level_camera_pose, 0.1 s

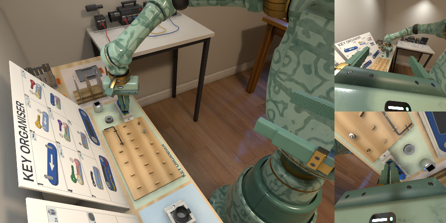R -147 530 583, 0 100 1, -100 0 -3, 5. L 179 222 236, -67 7 74, 74 13 66, 110. Base. Camera 577, 1 69 73, 100 -1 0
R463632396500600501400500497005 L545556309433507574574513566110 B500500500

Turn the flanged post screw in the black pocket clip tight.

R463633396500600500400500500006
